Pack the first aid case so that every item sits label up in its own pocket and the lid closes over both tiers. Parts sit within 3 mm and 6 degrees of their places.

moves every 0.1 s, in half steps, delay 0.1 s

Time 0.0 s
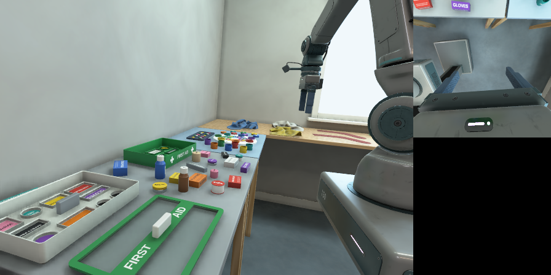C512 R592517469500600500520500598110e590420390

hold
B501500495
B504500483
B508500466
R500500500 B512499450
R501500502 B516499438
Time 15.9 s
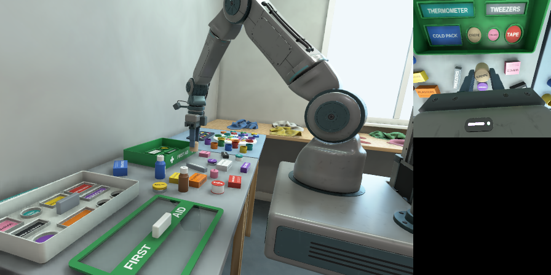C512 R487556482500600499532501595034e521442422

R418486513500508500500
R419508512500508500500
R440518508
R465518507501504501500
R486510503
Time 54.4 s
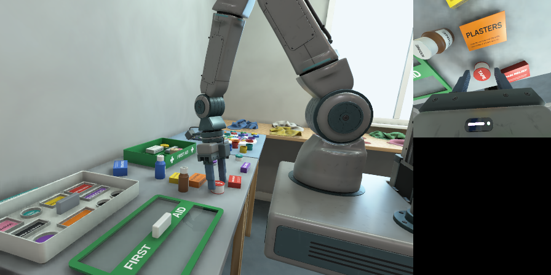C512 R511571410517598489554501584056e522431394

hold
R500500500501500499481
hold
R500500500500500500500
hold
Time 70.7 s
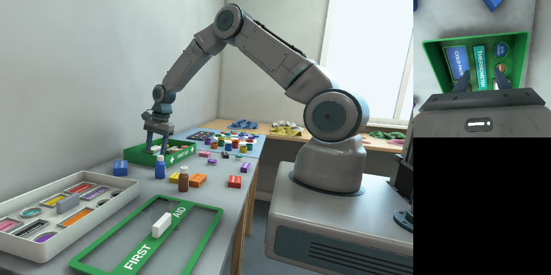C512 R450564474486599504408486535060e516453431

R445472409497450489500
R439490397499436487500
R441504399500432486500
R446512407502442487500
R452518419502456490500
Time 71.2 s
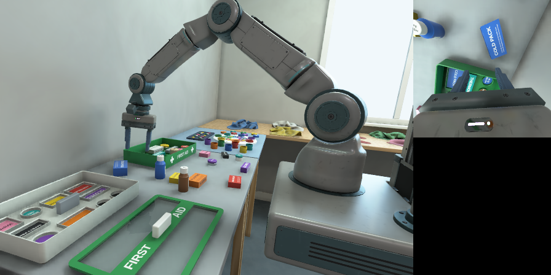C512 R436560450496600499401496486060e507456423

R464518443500472494500
R478514466500486497500
R492508486
hold
hold
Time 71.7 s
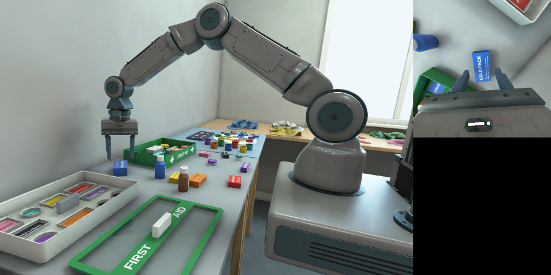C512 R429564439500600500405500469060e503460420

hold
hold
hold
hold
R500508500
R499518501
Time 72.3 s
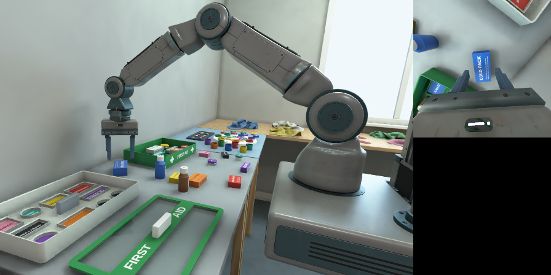C512 R429564439500600499405500469060e503460420

R499526501
R499528501
R500526500
R500522500
R500512500
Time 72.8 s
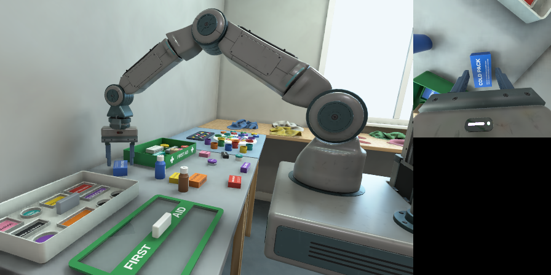C512 R429571439500600499405500469060e501464421

hold
hold
R500500500500500500481
hold
hold
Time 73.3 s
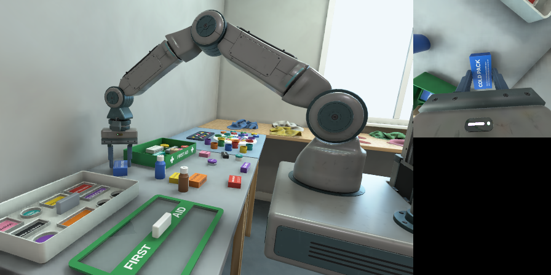C512 R429571439500600499405500469043e500464421

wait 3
R503484500
R507464504500502500500
R518440516500506500500
R535426530500516500500e537448495
R559432549500534500500
